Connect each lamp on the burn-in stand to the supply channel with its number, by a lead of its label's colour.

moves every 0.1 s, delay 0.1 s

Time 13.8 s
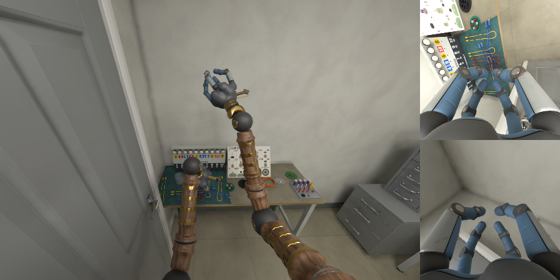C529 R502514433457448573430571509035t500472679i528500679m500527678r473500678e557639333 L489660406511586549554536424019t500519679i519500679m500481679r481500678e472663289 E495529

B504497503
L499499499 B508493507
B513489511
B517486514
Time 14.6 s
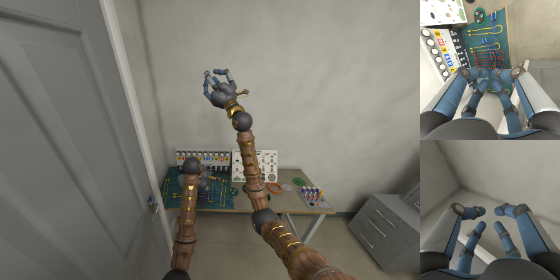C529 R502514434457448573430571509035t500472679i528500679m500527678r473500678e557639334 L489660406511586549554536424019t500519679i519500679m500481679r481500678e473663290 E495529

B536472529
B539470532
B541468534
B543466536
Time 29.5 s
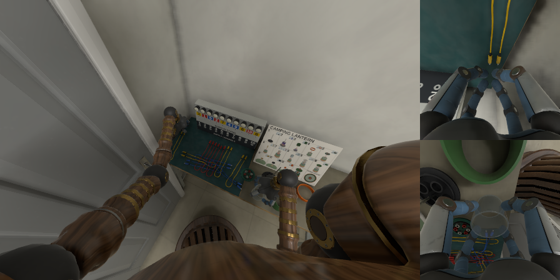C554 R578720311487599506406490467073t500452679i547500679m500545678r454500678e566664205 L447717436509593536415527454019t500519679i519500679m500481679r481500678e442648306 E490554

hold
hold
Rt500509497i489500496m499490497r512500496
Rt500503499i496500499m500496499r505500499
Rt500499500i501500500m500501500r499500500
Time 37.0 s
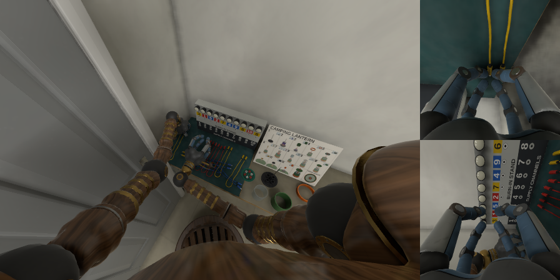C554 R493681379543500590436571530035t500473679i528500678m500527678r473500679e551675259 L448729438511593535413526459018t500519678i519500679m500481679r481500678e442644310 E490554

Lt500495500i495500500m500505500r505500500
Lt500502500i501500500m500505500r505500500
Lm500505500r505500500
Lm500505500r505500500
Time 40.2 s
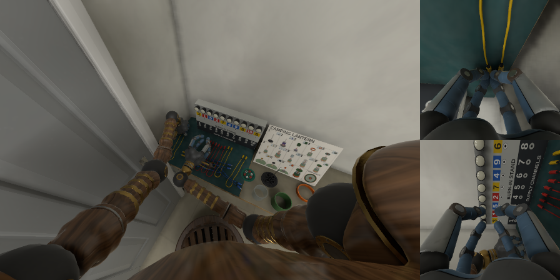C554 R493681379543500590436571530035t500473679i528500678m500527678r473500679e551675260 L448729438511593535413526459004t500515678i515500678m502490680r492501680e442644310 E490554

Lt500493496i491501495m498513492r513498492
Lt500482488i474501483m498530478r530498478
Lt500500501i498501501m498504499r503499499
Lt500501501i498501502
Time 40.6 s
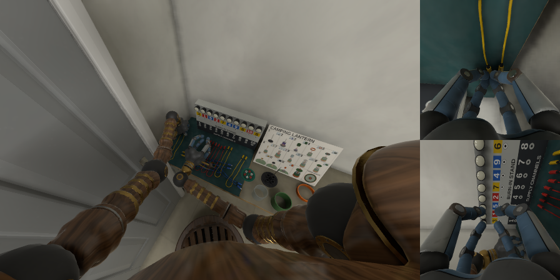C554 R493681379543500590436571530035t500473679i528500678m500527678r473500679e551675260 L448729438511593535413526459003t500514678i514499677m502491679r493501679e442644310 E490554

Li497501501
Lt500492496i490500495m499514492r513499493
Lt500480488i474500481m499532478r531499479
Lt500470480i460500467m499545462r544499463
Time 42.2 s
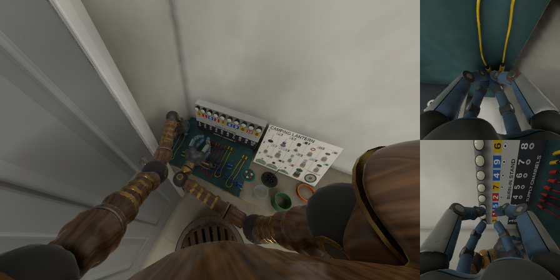C554 R493681379543500590436571530035t500473679i528500678m500527678r473500679e551675259 L449728437511593535413526459003t500513679i511498679m501491680r494501679e442645309 E490554

L516483487500500499500
L519478484
L521474480499501497500
L524472476498502496500
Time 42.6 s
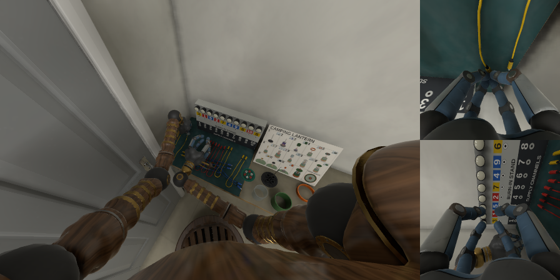C554 R493680379543500590436571530035t500473679i528500678m500527678r473500679e551675259 L455720432512593536413527458003t500513679i511498679m501491680r494501679e444650302 E490554

L525470473497502495500
L526468472497502494500
L526468471496503493500e508506490
L525469471495503493500
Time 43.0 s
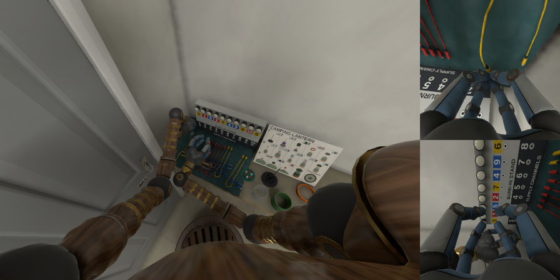C554 R493681379543500590436571530035t500473679i528500678m500527678r473500679e550675260 L466707421519593533414532460003t500513679i511498679m501491680r494501679e446656294 E490554

R496501498501500502500 L523472473495503491500
R491503497502500505500 L519477474494504489500
R482505495503500508500 L515481477493505487500
R475507494505500510500 L512484479493505486500
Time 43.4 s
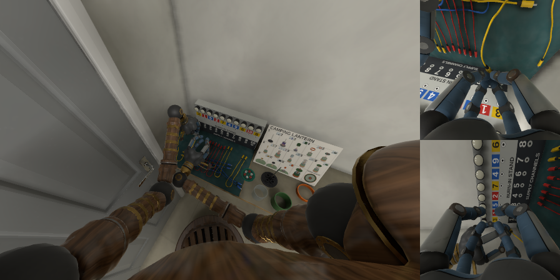C554 R491681379543500590434568531035t500473679i528500678m500527678r472500679e549675261 L476695409532591525417540461003t500513679i511498679m501491680r494501679e448659290 E490554

R473508493506501511500 L509488482493505486500
R473507493505500511500 L507491485494504488500
R479506495504500509500 L505493489495503491500
R486504496502500506500 L504495492497503494500
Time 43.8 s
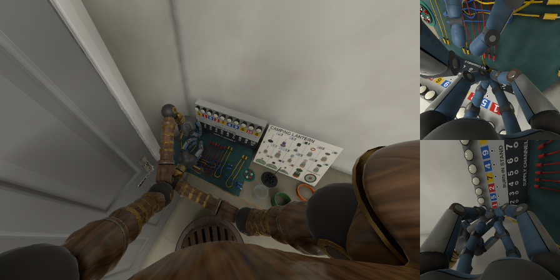C554 R480685376543500590424554537035t500473679i528500678m500527678r472500679e542673267 L481690400551585515424552462003t500513679i511498679m501491680r494501679e448659290 E490554

R494501497501500503500 L503497495
L501498498499500499500
hold
hold
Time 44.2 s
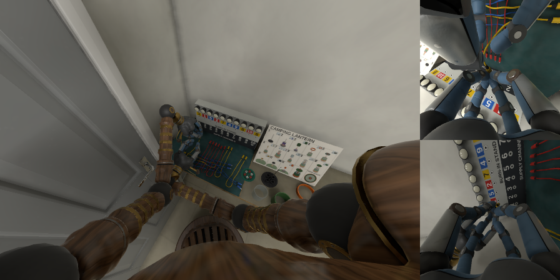C554 R476686375544500590421549538035t500473679i528500678m500527678r472500679e540673270 L483689398556582511426555462003t500513679i511498679m501491680r494501679e447659290 E490554

hold
R502499501499497500500 L500500498500495500500
R505499502498494499500 L500500498500489500500
R509500503496490497500 L500499497500486500500
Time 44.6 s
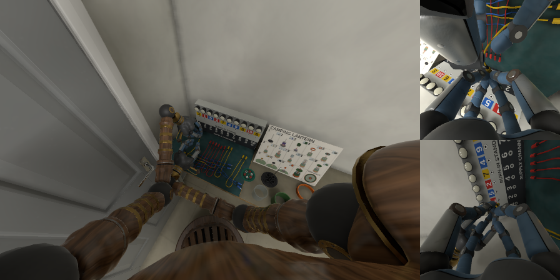C554 R476686376542501591421549536035t500473679i528500678m500527678r472500679e541673268 L482689398555582512427555459003t500513679i511498679m501491680r494501679e448659289 E490554

R510499504496487496500 L500499496500487500500
R507499502498491497500 L500499498501492500500
hold
hold
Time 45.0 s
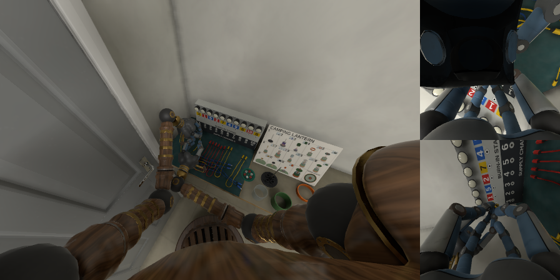C554 R478686378529504596419554522035t500473679i528500678m500527678r472500679e549675260 L482688398552582522435555447003t500513679i511498679m501491680r494501679e448663284 E490554

hold
hold
hold
L502499497
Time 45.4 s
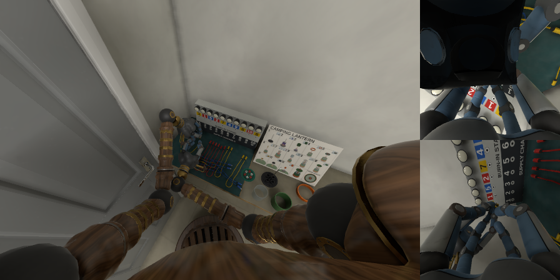C554 R479687378528504596419554522035t500473679i528500678m500527678r472500679e550675260 L482689398552582522435555447003t500513679i511498679m501491680r494501679e448663283 E490554

R501499498
hold
hold
hold
R505499502497494498500
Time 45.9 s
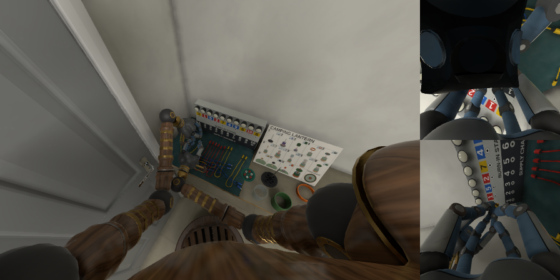C554 R479686378528504596419554522035t500473679i528500678m500527678r472500679e550675260 L482689398552582522435555447003t500513679i511498679m501491680r494501679e448663283 E490554

R509499505495487497500
R512499506495485496500
R512499506495485496500
R511500507496485496500
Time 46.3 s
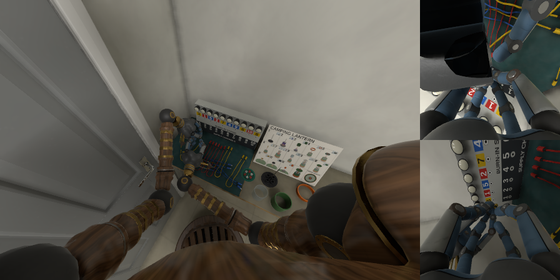C554 R481687380514509599419559506035t500473679i528500678m500527678r472500679e557675252 L482689398552582522435555448003t500513679i511498679m501491680r494501679e448663283 E490554

R509501508497486496500t500501500i499499500m500499500r501500500 Li458502463
R507504510498491497500t500504498i495499498m500495498r506500498
R503506513499495499500t500502500i499499500m500499500r502500500
R500507514t500503501i497499501m500497501r503500501
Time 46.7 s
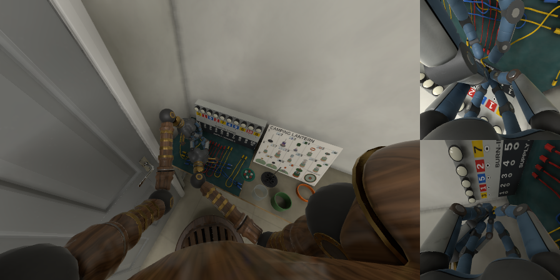C554 R484688384497514599423563488032t500474678i527501678m500526678r474500678e563675244 L482689398552582522435555447003t500513679i510498678m500490680r494502679e448663283 E490554

R499506513500499500500t500501501m500499501
R499505510t500502499i498500500m500497499r503500499
R499502508t500501500i500500501m500499500r501499500
Ri502501502
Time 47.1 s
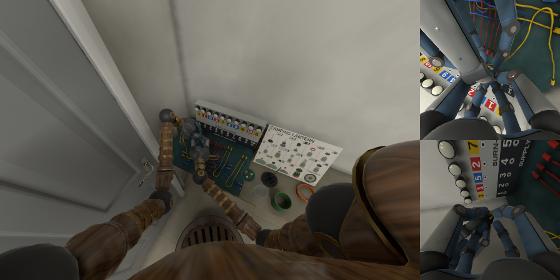C554 R484691389494515599423563486028t500476679i521499677m500523679r477501679e562675246 L482689398552582523436555447003t500513679i510498678m500490680r494502679e448663283 E490554

Ri504501503
Rt500505500i498501501m500495500r505500500
Ri495500500 Li460502465
Rt500505500m500495500r505501500 Li463500467r546498459
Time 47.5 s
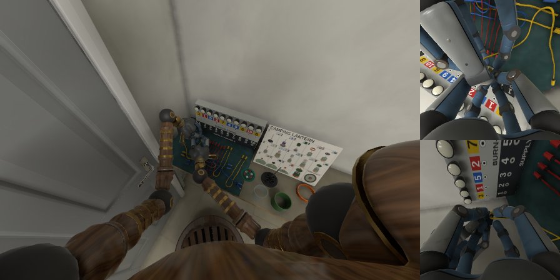C554 R484691390494515599423563486025t500478679i523500679m500522679r478499679e561675247 L482689398552582523435555447003t500513678i507500676m498490680r493502680e448663283 E490554

R500500501t500506499i495500500m500495500r506500499
Rt500507499i495500500m500495500r507500499
Rt500508499i495500500m500494500r508499499
Rt500508499i494500500m500494500r508499499
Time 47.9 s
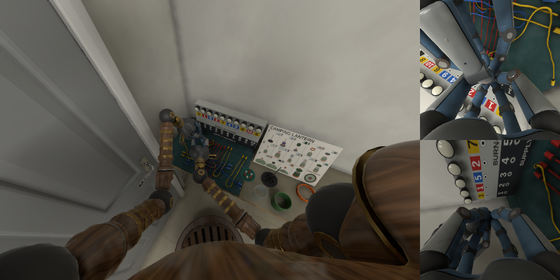C554 R484691390494514599423563486015t500481680i517500679m500516679r480501680e561675247 L482689398552582523435555447003t500513678i507500676m498490680r493502680e448663283 E490554

R500499499500500500500t500510498i494500500m500494500r510499498 L500499499
Rt500511497i494500499m500494499r511498497 Li464501467m502547458
Rt500511497i493500499m500494499r513497497 Lt500470477r545497459
Rt500508496i497501498m501496498r510497496 Lt500471477m503546458r545496459
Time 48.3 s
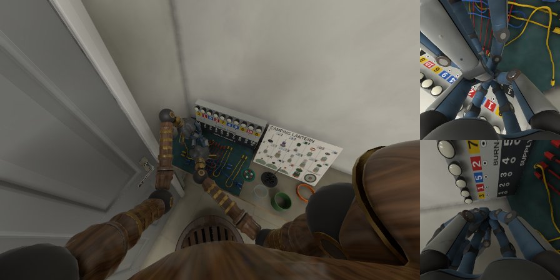C554 R484691390494514599423563486007t500484682i512499680m499511680r481503683e562675246 L481689399552582522435555448003t500513678i507500676m498490680r493502680e448663283 E490554

Rt500512494i492501496m501492496r515496493 Li465502467
Rt500517491i485501491m501485491r522496488 Lt500475481i470502473m503541464r540497466
Rt500524486i475501484m502475484r533496480 Lt500481485i477503480m504534472r532497474
Rt500531481i466502476m502466475r542496471 Lt500487490i485502488m504525481r524498482
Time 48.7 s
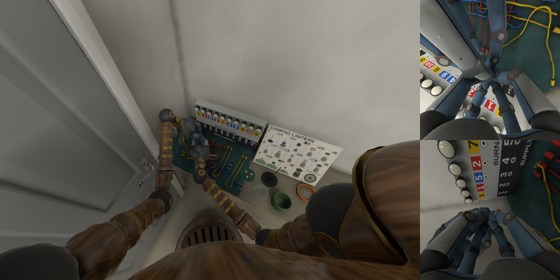C554 R484691390494514599423562486001t500486682i509498679m498507679r482505683e562675246 L481689399552582522435555448003t500513678i507500675m499490680r493502680e448663283 E490554

Rt500530481i468501476m502469476 Lt500493494i494502494m504516488r515498489
Rt500529481 Lt500498498i502502500m504507495r506497496
Rt500528481i469501476m502473478r541494471 Lt500500499i505502502m504504497r503497498
Ri470500476m501474478 Li504503501
Rt500527481r540494471 Lm502505497
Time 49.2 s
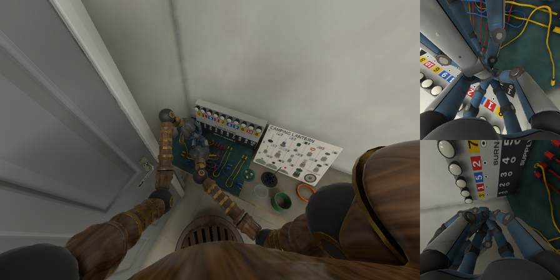C554 R484691390494514599423562486000t500488681i508498679m496503676r483506682e562675246 L481689399552582522435556448009t500517678i508502675m502488679r492502679e448663284 E490554

Ri471499477m500475479r540494472
Rt500526482r539494472
Ri472499477m499476479 Lr504498498
Rt500526482r539493472
Rt500524483i475498479m498478481r537495474
Rt500511490i489498489m497493491r522495484
Rt500492496i512498499m497516500r500495494 Lt500497499r504497498
Rt500482499i524498503m497529504r487495498 Lr503497497
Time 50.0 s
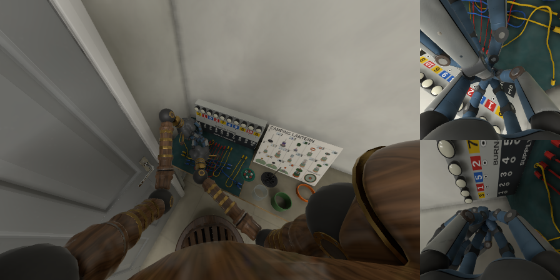C554 R484691390493514599423562486000t500486680i509497676m496503674r483506681e562675246 L481689399553582522435556448009t500517678i509503675m503488679r492501679e448663284 E490554

Rt500482501i524499505m497529507r486494500
Rt500486502i514501504m500517505r488495501 Li502502501r503498498
Rt500497500i504502501r492496500
Rt500502500i499502500m503500501r500499500
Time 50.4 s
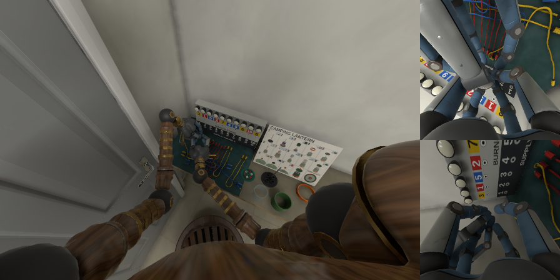C554 R484691390494514599423563486043t500467679i532496679m494530678r470500679e561675247 L482689398552582522435555447008t500516678i511503675m504488679r492500678e448663283 E490554

Rt500504500r502501500
Rt500503500i498501500m503498500r503501500
R500500498t500502500i498501500r503501500
R500499495i498501500
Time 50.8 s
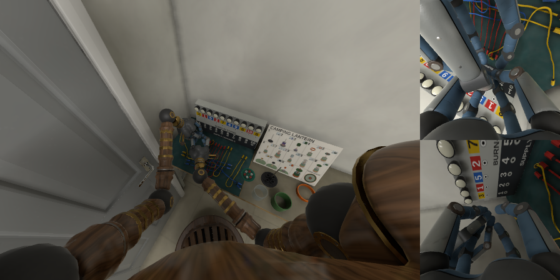C554 R484691390494514599423563486040t500470679i531498679m497530679r470499679e561675247 L482689398552582522435555447008t500516678i511504675m504488679r492500678e448663283 E490554

R501498492t500501500m501499500
R501498490i499501500
R500498491 Lr504498499
R500498495i499501500m501499500
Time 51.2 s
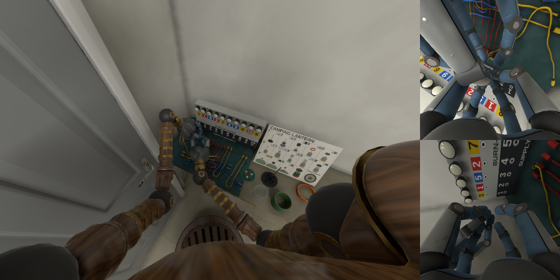C554 R484691388494515599423563486038t500471679i529499679m499529678r471500679e563675245 L482689398552582522435555447008t500516678i512504676m504488679r492500678e448663283 E490554

R500499498t500501500r502500499
hold
Lr502499498
Rr502499499 Li499500500
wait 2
R500500499
hold
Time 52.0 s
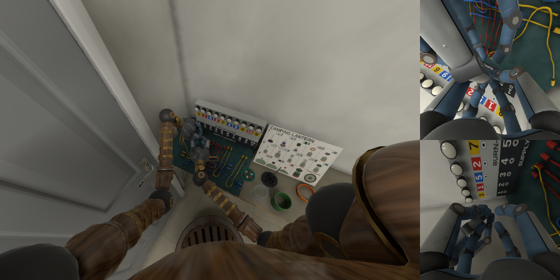C554 R484690387494515599423563486036t500472679i528500679m499528678r472500679e563675244 L482689398552582522435555447008t500516678i512504676m504488679r493500678e448663283 E490554

hold
R500499499
Rr502499500
hold
Li499499500
hold
hold
Li498500500
hold
Rr501499499
Lr503498498
hold
hold
hold
Li498499499
hold
hold
hold
hold
hold
hold
Rr501500499
hold
hold
hold
Rr501499500
hold
hold
hold
hold
hold
hold
Lr503499498
hold
hold
hold
Rr500499500
hold
hold
hold
hold
Rr501499500
hold
hold
hold
hold
hold
hold
hold
hold
hold
hold
hold
Rr501499499
hold
Li498499499
hold
hold
Rr500499500
hold
hold
hold
hold
hold
hold
hold
hold
hold
hold
hold
hold
hold
hold
hold
Rr501500500
hold
hold
hold
Rr501499500
hold
hold
hold
hold
hold
hold
hold
hold
Rr501499499
hold
hold
hold
Rr500499500
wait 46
Rr501500500
Rr501500500
Rr501500500
Rr500499500
hold
hold
hold
hold
Rr500499499
hold
hold
hold
hold
hold
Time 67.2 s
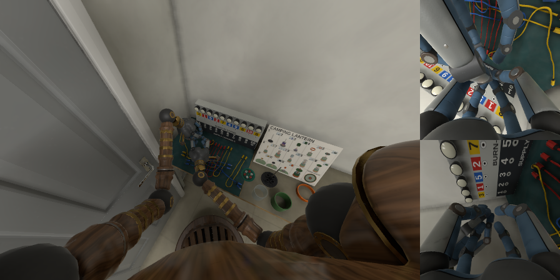C554 R484691387494515599423563486036t500472679i528500679m499528678r472500679e563675244 L482689398552582522435555447008t500516678i511503676m504488679r492500678e448663283 E490554

Rr501500500
hold
hold
Rr501499500
hold
hold
hold
Rr501499500
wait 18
Rr500499499
hold
hold
hold
hold
Rr501499500
hold
hold
Rr501499500
hold
hold
hold
hold
hold
hold
hold
hold
hold
hold
hold
hold
hold
Rr500500501
hold
hold
Rr501499500
Rr501499499
hold
hold
hold
hold
hold
hold
hold
hold
Rr500499499
hold
hold
hold
hold
hold
hold
hold
Rr501499501
hold
hold
hold
hold
hold
Rr500499499
hold
hold
hold
hold
hold
Rr501500500
hold
hold
hold
hold
hold
hold
hold
Rr500499500
hold
hold
hold
hold
hold
hold
hold
hold
hold
hold
Rr500499499
hold
hold
hold
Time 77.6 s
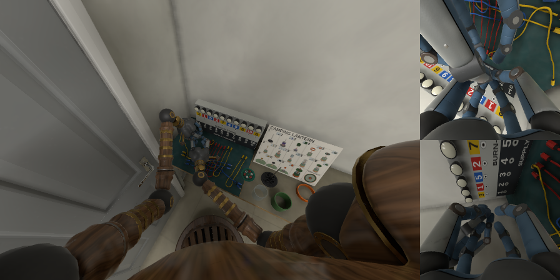C554 R484691387494515599423563486036t500472679i528500679m499528678r472500679e563675244 L482689398552582522435555447008t500516678i511503676m504488679r492500678e448663283 E490554

Rr501499500
hold
hold
hold
Rr501499501
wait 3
Rr500499499
hold
hold
R504498496501502500500
R510497493501504499500
R518495489501506498500
R525494485502508498500
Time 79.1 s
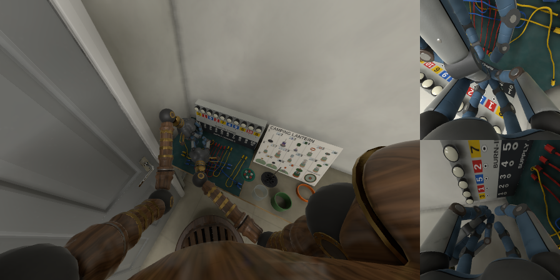C554 R486690385497514599423563489036t500472679i528500679m499528678r470502680e563675243 L482689398552582522435555447008t500516677i512502677m504488679r492500678e448663283 E490554

R533492481503511498500r506494498 Lt500502500i499501499m499499499r498499500
R540490478504514497500r508492497 Lt500508501i504503499m499490500r488499501
R540490477504514497500r503495499 Lt500511501i511501500m500483500r482499501
R540491477504514497500r500499500 L501500499t500504501i506500501m499490501r488499501
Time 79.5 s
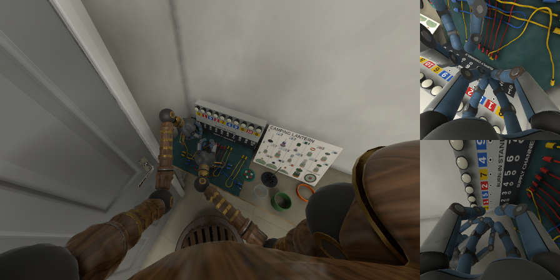C554 R500687378512511599425567502036t500472679i528500679m500528678r473501679e567674237 L482689398552582522435555447013t500519677i515502677m503486678r489500678e448663283 E490554

R539491477505515497500r499500501 L504501501500499502500t500502501i504499501m499493501r492500501
R538491477504514496500 L508503503499497504500i500499500m499500500r499500500
R534492480503512497500 L514507506498495506500t500499499i497499498m499504498r504501498
R528493484503511498500 L519510509497494509500t500490494i485499492m499516491r517501491
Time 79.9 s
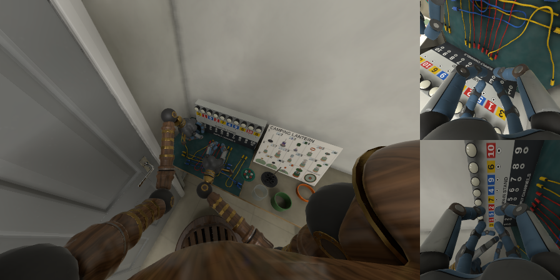C554 R518683368532504595431570520036t500472679i528500679m500528678r473500679e571672230 L483690399549584523435553446030t500525679i523501678m502475679r476499679e449662284 E490554

R520495488503508498500 L524513512496492511500t500497500i499499501m499503500r502500500
R513497492502505498500 L528516513495491513500t500496498i494500497m499507497r506500497
R507498496501503499500 L529517514495491514500t500505503i507500504m499493504r493500504
L527519513495491514500t500503501i503500502m499497502r497500502
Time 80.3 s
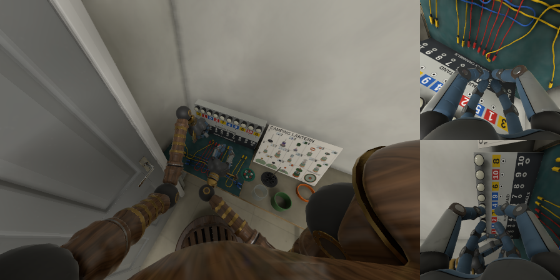C554 R527681363542500591436571530036t500472679i528500679m500528678r473500679e572671227 L493697405533592521434539435016t500519677i516500676m501483676r484500676e455658290 E490554

L522524511496492512500t500491495i487500493m499513493r512500493
L517528508497493510500t500500502i501500502m499499502r499500502
L510529504498495507500t500499500i498500499m500503499r503500499
L504527501499496504500t500489494i484499490m500517490r517500490
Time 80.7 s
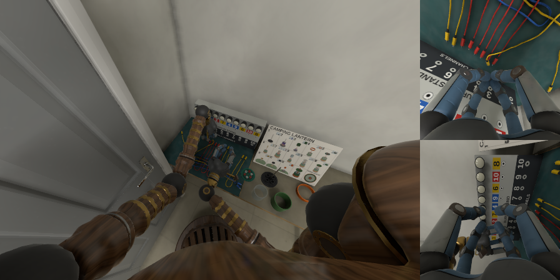C554 R528681362543500590436571530036t500472679i528500679m500528678r473500679e572671227 L502708410513598517437521425009t500516675i512501674m500487675r488500674e463651299 E490554

L501521499500498502500t500499500i500499500m500501500r500501500
L500514499501499501500t500493496i490499494m500511493r510500494
L499506499t500505504i509499505m500492504r491499505
L499501498500500500500
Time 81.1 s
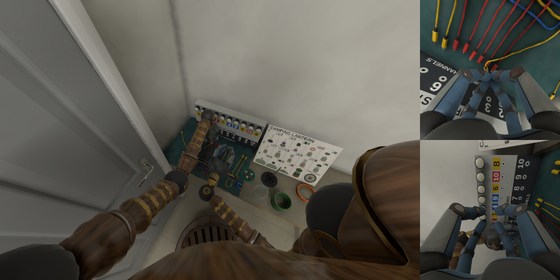C554 R528681362543500590436571531036t500472679i528500679m500528678r473500679e572671227 L503718411508598516439517423007t500515675i511501674m500488675r490501674e465649300 E490554

hold
L500499499
Lt500502500i502500501m500498501r497500501
L501500499501504501500t500501500
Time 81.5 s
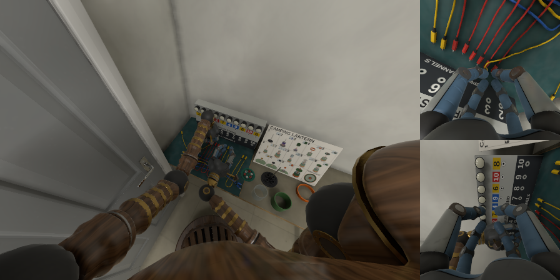C554 R528681362543500590436571531036t500472679i528500679m500528678r473500679e572671227 L503718411508598516439517422018t500519679i519500678m500481678r482500679e465649300 E490554

L503502499501508501500t500502500i503500500m500498500r497500500
L505504498501512502500m500498500
L506505498501516503500
L506506499501516502500
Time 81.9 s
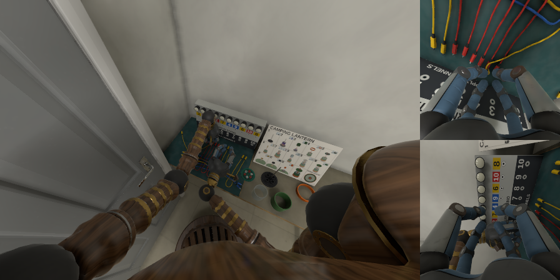C554 R528681363543500590436571531036t500472679i528500679m500528678r473500679e572671227 L505720411508598516431517430022t500521679i521500679m500479679r479500679e465649301 E490554

L505507499501512502500
L502510499501507501500
L501511499
L500509499
